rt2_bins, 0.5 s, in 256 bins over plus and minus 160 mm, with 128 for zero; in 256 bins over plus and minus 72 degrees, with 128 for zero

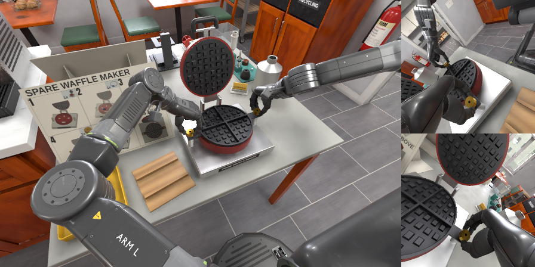R 529 -146 902, 0 1 -100, 100 3 0, 19, tips 14 31 124, 24 66 126, 6 63 125, -10 43 56, -22 42 51. L 532 135 903, 0 0 -100, 26 97 0, 20, tips 14 -30 124, 24 -65 125, 6 -64 125, -10 -43 56, -22 -42 51. Base. Camera 133 266 1394, 59 -25 -77, -39 -92 0

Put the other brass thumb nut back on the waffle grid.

0 127 130 129 128 127 33 244 128 128 128 128 128 128 128 128 128 128 128 128 128 128 128 129 127 128 128 128 33 242 129 128 128 128 128 128 128 128 128 128 128 128 128 128 128 128 128 128
